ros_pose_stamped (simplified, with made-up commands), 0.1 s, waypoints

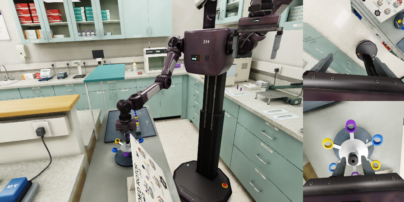R 624 -175 130, 0 -1 -100, -71 70 0, 40. L 421 354 608, 0 0 -100, 0 -100 0, 110. Base. Camera 1098 518 684, -66 -66 -36, -70 72 -5
right_pose: {position: {x: 0.6240, y: -0.1753, z: 0.1299}, orientation: {x: 0.384, y: -0.923, z: 0.003, w: 0.001}}
right_gripper: {position: 0.0402}
left_pose: {position: {x: 0.4211, y: 0.3541, z: 0.6081}, orientation: {x: 1.000, y: 0.000, z: -0.001, w: 0.001}}
left_gripper: {position: 0.1100}
base: {forward: 0.0000, left: 0.0000, turn_left: 0.000}

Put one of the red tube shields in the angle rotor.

right_pose: {position: {x: 0.6249, y: -0.1752, z: 0.1300}, orientation: {x: 0.669, y: -0.744, z: -0.002, w: -0.001}}
left_pose: {position: {x: 0.4209, y: 0.3544, z: 0.6081}, orientation: {x: 1.000, y: 0.000, z: 0.000, w: 0.000}}
